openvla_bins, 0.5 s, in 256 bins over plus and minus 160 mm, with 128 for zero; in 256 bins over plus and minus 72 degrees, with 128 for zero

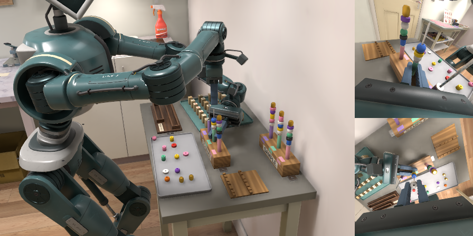R 115 -59 1124, 6 88 47, -7 47 -88, 17. L 121 57 1186, -45 71 -55, -87 -19 46, 11. Base. Camera 1478, -6 -88 -47

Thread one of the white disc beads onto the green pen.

127 143 136 128 128 128 27 128 128 128 128 128 128 0 128 128 128
